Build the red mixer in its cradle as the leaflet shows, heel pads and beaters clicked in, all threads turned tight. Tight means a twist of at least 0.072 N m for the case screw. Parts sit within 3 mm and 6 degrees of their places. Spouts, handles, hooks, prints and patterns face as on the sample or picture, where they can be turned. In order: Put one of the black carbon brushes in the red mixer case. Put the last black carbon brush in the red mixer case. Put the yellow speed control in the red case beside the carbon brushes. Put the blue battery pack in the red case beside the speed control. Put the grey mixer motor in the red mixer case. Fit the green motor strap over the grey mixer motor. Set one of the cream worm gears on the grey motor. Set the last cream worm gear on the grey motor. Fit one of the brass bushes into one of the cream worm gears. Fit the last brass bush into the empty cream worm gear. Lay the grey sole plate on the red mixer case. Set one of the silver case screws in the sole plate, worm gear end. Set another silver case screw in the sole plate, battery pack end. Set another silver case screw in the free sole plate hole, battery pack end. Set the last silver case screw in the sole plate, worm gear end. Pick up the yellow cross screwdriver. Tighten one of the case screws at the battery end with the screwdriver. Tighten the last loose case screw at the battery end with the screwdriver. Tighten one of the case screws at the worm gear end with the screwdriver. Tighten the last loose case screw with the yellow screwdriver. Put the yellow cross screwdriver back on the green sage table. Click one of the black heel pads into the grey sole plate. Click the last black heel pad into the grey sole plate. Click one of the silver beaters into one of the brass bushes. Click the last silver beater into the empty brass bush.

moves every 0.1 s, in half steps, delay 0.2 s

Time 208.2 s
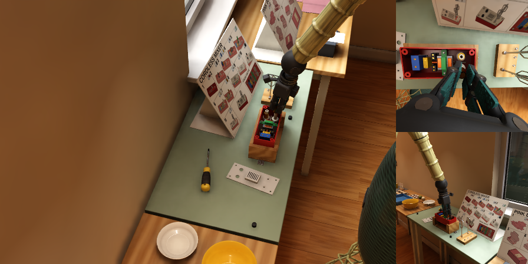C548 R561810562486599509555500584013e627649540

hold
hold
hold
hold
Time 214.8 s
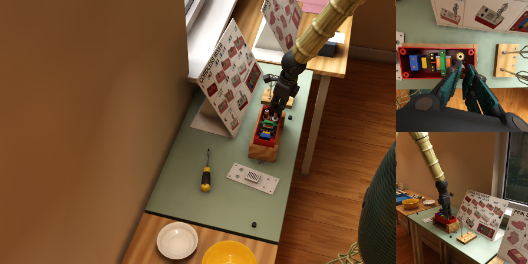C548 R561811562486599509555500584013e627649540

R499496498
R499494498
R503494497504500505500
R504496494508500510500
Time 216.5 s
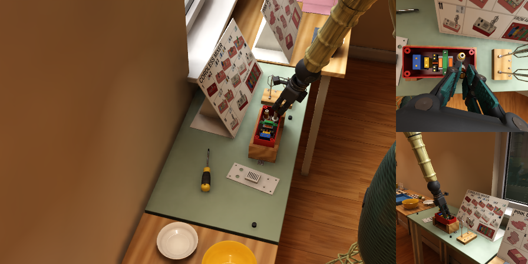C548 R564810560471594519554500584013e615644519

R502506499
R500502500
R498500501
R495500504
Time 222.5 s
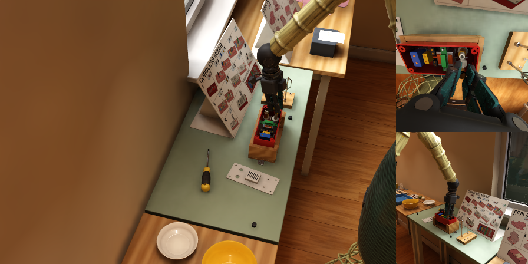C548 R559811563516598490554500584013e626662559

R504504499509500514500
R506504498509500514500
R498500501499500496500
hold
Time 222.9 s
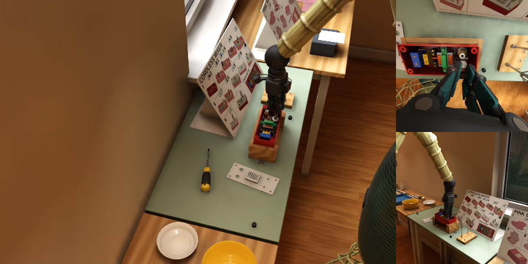C548 R560811562506600496554500584013e629658555

hold
hold
R501496497501500502500
R499498498
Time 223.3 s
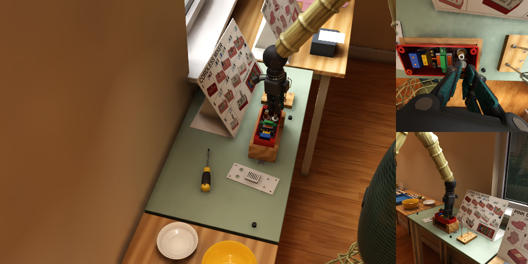C548 R560811563509599495554499584013e628659555

hold
R500500500499500498500
R499498498496500495500
R495498497492500490500
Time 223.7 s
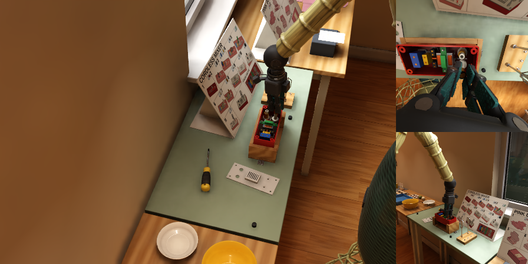C548 R560811563509599495554500584013e628659556

R494500502489500485500
R497502503489500487500
R500500500496500493500
hold
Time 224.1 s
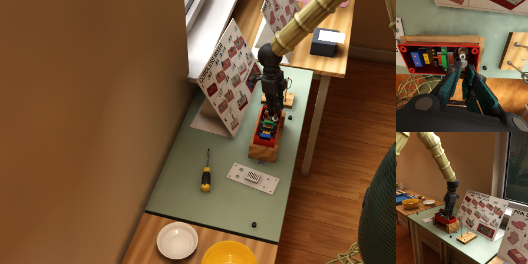C548 R559811563518598488554500584013e626663560

hold
R501502497
R502504499501500504500
R501502497504500507500
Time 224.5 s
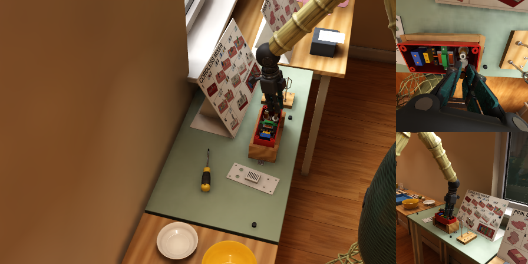C548 R559811563518598488554500584013e626662559

R503498497508500512500
R503498497509500514500
R505500496509500514500
R504502499511500513500
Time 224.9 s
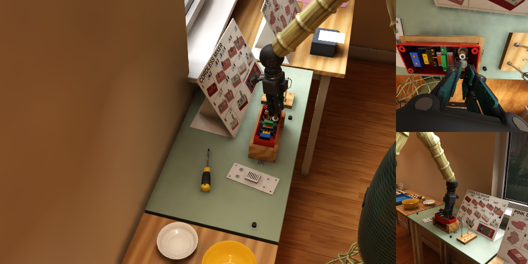C548 R560811562512599492554500584013e627661558

R503500497511500513500e506482479
R503500495508500512500
R503502497506500511500
R502506499505500509500
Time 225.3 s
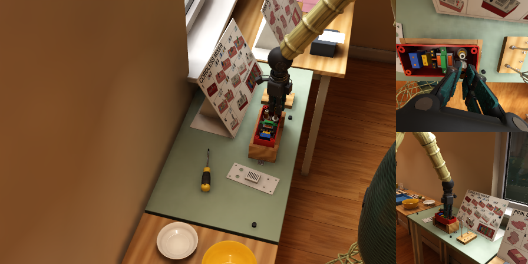C548 R561812562502600499554500584013e629657553

R500506500504500507500
R499506498504500505500
R499508498
R500510500
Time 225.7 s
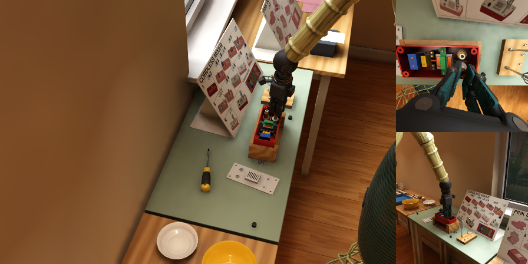C548 R561813562496600502554500584013e628655550

R498512501
R500512500
R499510498
R499508498
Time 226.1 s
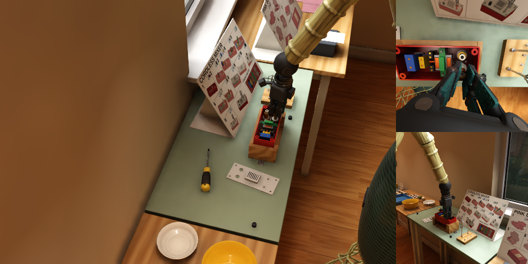C548 R561815562495600503554500584013e626655550

hold
R500500500
hold
hold
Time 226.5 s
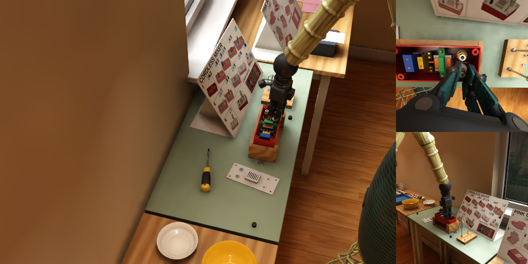C548 R561816562496600503554500584013e624656550

hold
hold
hold
R500500500500500500510
R500500500500500500505
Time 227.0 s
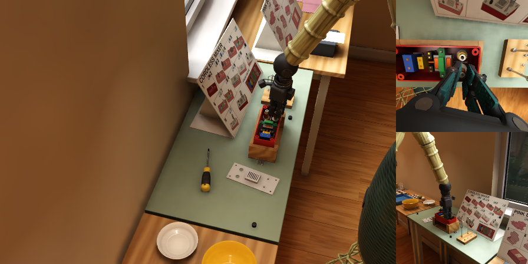C548 R561816562495600503554500584013e624656550

R499500498
R499490498
R499472498
R492460484
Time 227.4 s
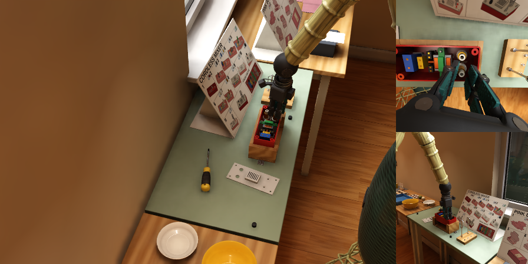C548 R561816562496600502554500584023e625656550

R482460459500500500540
R469472437501498497500
R460484418499496498500
R457496409499496498500e455492458
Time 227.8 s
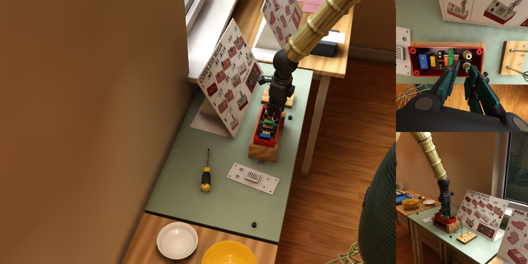C548 R557808554496600503554500584045e626651543

R459502406497496499500e449496460
R457510407497496499500e444500457
R455514408497496499500
R455522408497496499500
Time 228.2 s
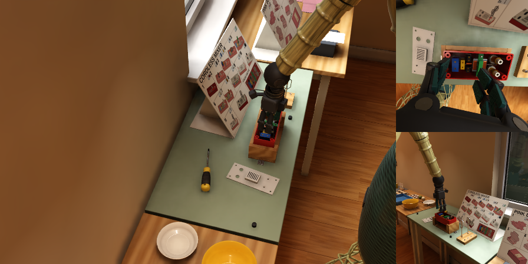C548 R550808537497600502552499586064e618649536

R458528411497496499500
R461538414497496499500
R461548420497494499500
R467558433
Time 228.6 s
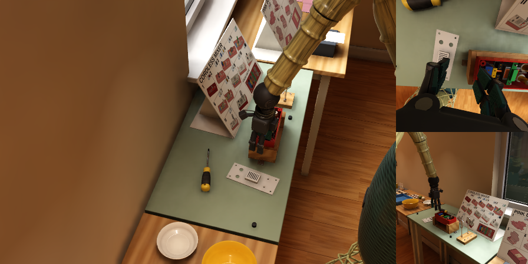C548 R540814516499600502549499587063e599652521

R476564453498496501500e428540473
R486558471e441538488
R494546487498498501500e458530493
R499528496e475520495
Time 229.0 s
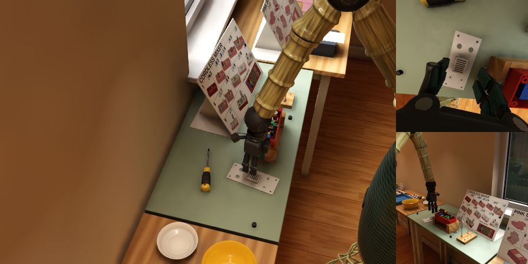C548 R535825505500600501546499589063e587658514

Re492508501
R500500500
hold
R500500500500500500490
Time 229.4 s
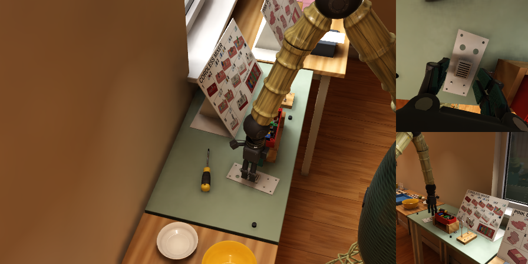C548 R534830504500600500546500589064e581662513

R503510501
R507522502
R507534502
R504540501499502498500
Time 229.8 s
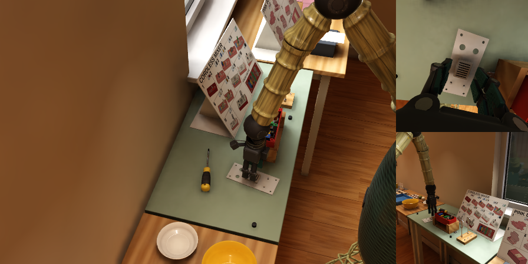C548 R535833504500600500546500589053e579664513

R503534501
R503524501
R502512499
R499504498503500501480
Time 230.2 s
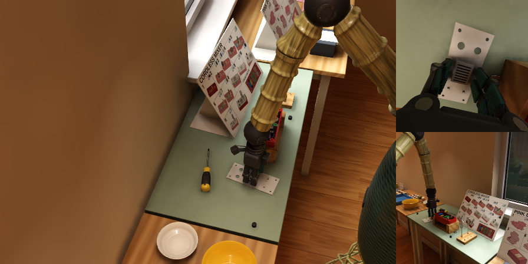C548 R536840504501600500547500588054e574668512

hold
R500500500500500500500
hold
hold
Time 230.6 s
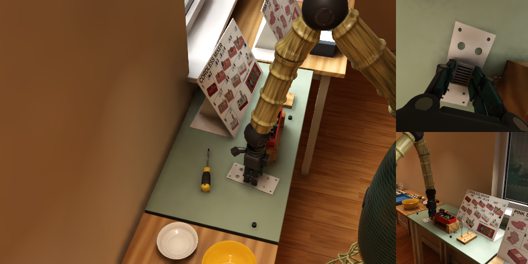C548 R536841504500600501547499588039e572669510

R500486500
R499466498500500500490
R503438503500516500500
R505416509500538500500
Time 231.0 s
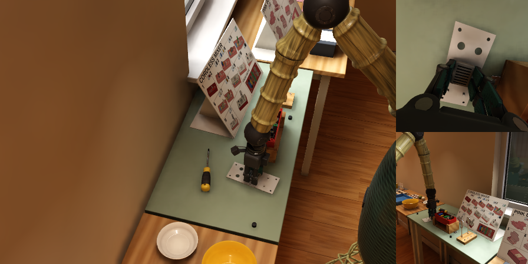C548 R536839504500600501547499588039e573668511

R506402519498554501500e582436505
R512398530498562501500e590436504
R518402547500564500500e590442500
R522410560500564500500
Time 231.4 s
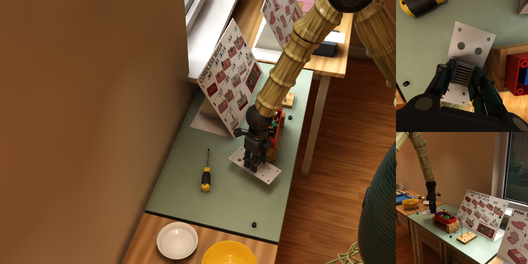C548 R537818508500600500575500566039e592653511

R526422572500564500500
R532434584500564500500
R535450594500564500500
R537464599502564499500e536484501
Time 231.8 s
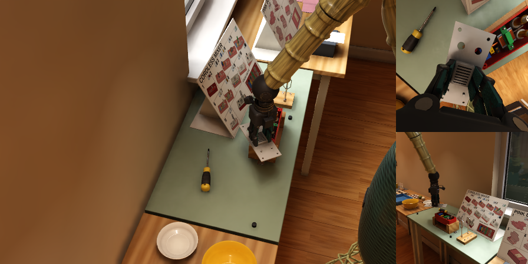C548 R542802521500600500595500530039e606645511

R538486601502562499500
R538506601502560499500
R529534577502544499500
R513560540502520499500
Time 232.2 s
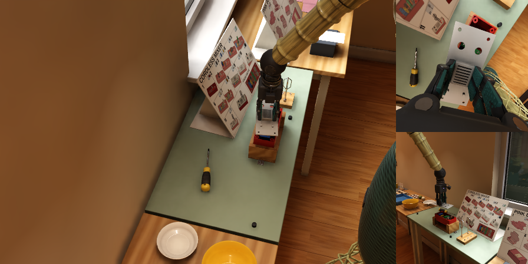C548 R551797545500600500597500477039e614642514

R504570511
R498558501
R499534498
R501512497
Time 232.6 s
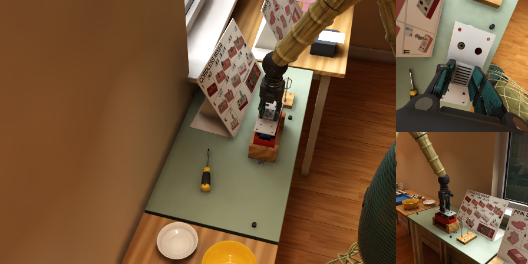C548 R552808550500600500595500468039e607647519

hold
hold
R500500500
hold
R500500500
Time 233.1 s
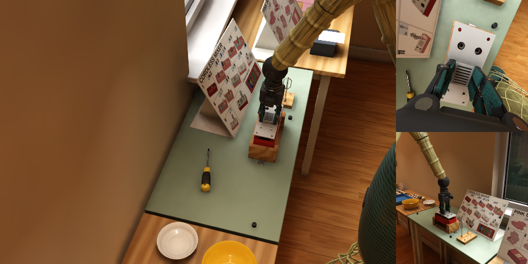C548 R552811550500600500595500469039e604649520

R500504500
R500508500500498500500
R501508502
R500508500
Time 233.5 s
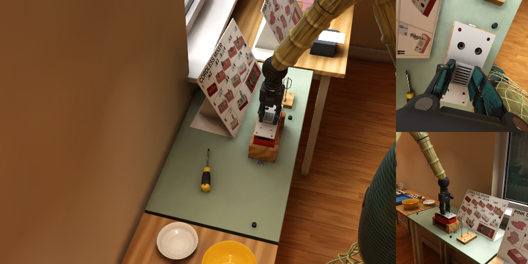C548 R552812550500600500595500469039e603649520

R500508500
R499498498
hold
hold
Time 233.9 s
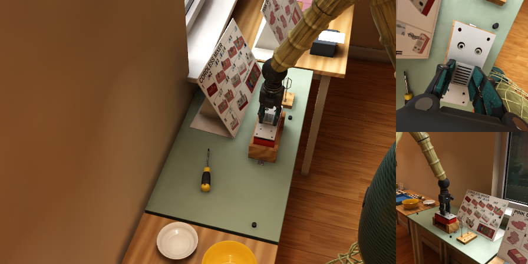C548 R553813550500600501595500470039e602650520

hold
hold
hold
hold
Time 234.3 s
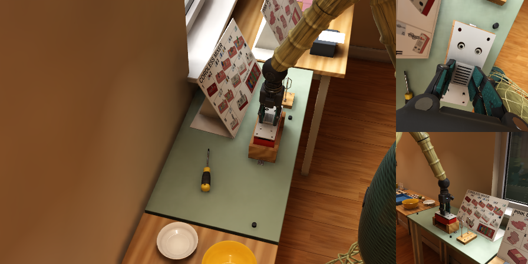C548 R553813551500600500595500470039e603650521

R502498499
R502496499
R500498500
R499504498
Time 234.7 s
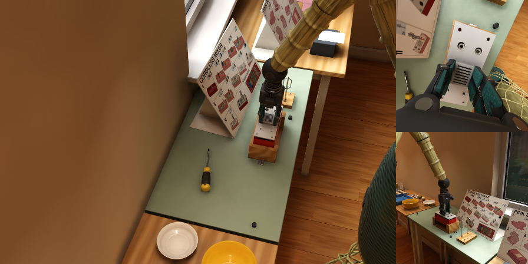C548 R553813550500600500595500470039e603650521

R499508498
R500508500
R500498500
R500498500
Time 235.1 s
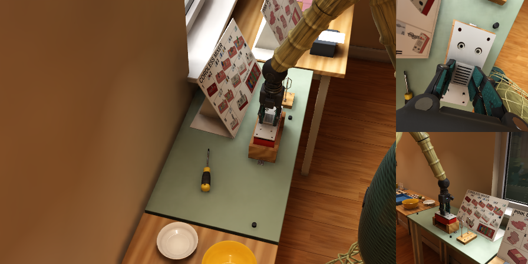C548 R553814550500600501595500470039e602650520

hold
hold
hold
hold
